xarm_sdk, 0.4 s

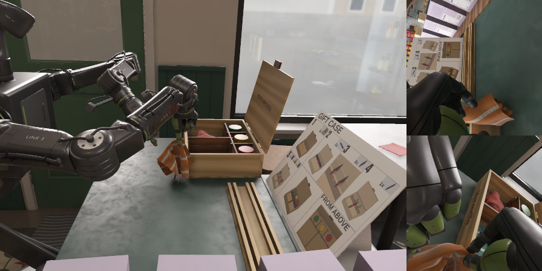R 529 13 950, 0 0 -100, 9 100 0, 0, tips 14 37 125, 17 51 125, 6 45 63, -10 43 56, -22 42 51. L 435 14 950, 41 22 -89, -53 85 -4, 23, tips 15 -20 124, 15 -73 125, 7 -43 75, -10 -41 66, -22 -39 59. Base. Camera 523 -899 1347, 8 92 -38, 100 -7 4
right.set_servo_cartesian([529.2, 12.8, 949.7, 179.9, -0.2, 174.6])
right.set_gripper_position(0)
right.move_thumb(14.0, 37.4, 125.4)
right.move_index(16.6, 50.9, 125.4)
right.move_middle(6.5, 45.1, 62.5)
right.move_ring(-10.2, 42.6, 55.9)
right.move_little(-21.9, 42.0, 51.0)
left.set_servo_cartesian([435.4, 14.2, 949.8, -177.7, 27.4, -147.0])
left.set_gripper_position(203)
left.move_thumb(14.7, -20.2, 124.3)
left.move_index(15.2, -72.8, 125.4)
left.move_middle(6.5, -43.5, 74.6)
left.move_ring(-10.2, -40.5, 65.8)
left.move_little(-21.6, -39.4, 59.5)
base.move(0.0, 0.0, 0.0)

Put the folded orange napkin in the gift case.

right.set_servo_cartesian([529.1, 12.3, 949.8, 179.8, -0.2, 174.6])
right.move_thumb(17.3, 59.4, 117.4)
right.move_index(20.0, 33.1, 117.8)
right.move_middle(6.5, 45.1, 62.4)
right.move_ring(-10.0, 42.6, 55.7)
right.move_little(-21.1, 41.1, 51.8)
left.set_servo_cartesian([459.1, -25.0, 938.5, -179.6, 29.7, -144.7])
left.set_gripper_position(201)
left.move_thumb(14.9, -20.1, 124.3)
left.move_index(15.2, -72.9, 125.4)
left.move_middle(6.5, -43.5, 74.7)
left.move_ring(-10.3, -40.7, 65.1)
left.move_little(-21.3, -39.4, 59.6)
